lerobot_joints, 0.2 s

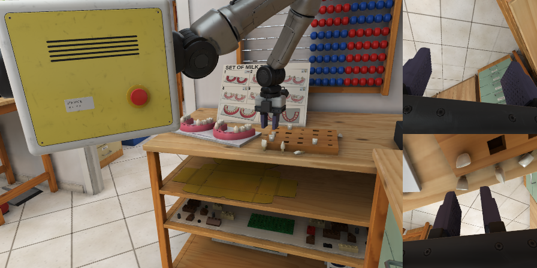R joints 18 124 -73 131 86 -31 -111, 162 -546 881, 0 0 -100, -81 -59 0, 28. L joints 108 20 -86 102 109 -96 84, 448 15 1140, 0 0 -100, 0 -100 0, 94. Torso joints 296. Base. Camera -673 17 1196, 89 -32 -32, -36 -93 -6
{"right_j1.pos": 17.6, "right_j2.pos": 124.0, "right_j3.pos": -73.2, "right_j4.pos": 131.0, "right_j5.pos": 86.1, "right_j6.pos": -31.1, "right_j7.pos": -110.8, "right_grip.pos": 30, "left_j1.pos": 107.9, "left_j2.pos": 20.0, "left_j3.pos": -85.9, "left_j4.pos": 102.1, "left_j5.pos": 108.8, "left_j6.pos": -96.2, "left_j7.pos": 83.8, "left_grip.pos": 100, "t1.pos": 296.1, "forward.pos": 0.0, "left.pos": 0.0, "turn_left.pos": 0.0}

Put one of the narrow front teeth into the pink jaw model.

{"right_j1.pos": 15.9, "right_j2.pos": 122.5, "right_j3.pos": -81.5, "right_j4.pos": 128.0, "right_j5.pos": 81.0, "right_j6.pos": -23.1, "right_j7.pos": -123.8, "right_grip.pos": 30, "left_j1.pos": 107.9, "left_j2.pos": 19.9, "left_j3.pos": -85.9, "left_j4.pos": 102.0, "left_j5.pos": 108.8, "left_j6.pos": -96.2, "left_j7.pos": 83.8, "left_grip.pos": 100, "t1.pos": 296.2, "forward.pos": 0.0, "left.pos": 0.0, "turn_left.pos": 0.0}
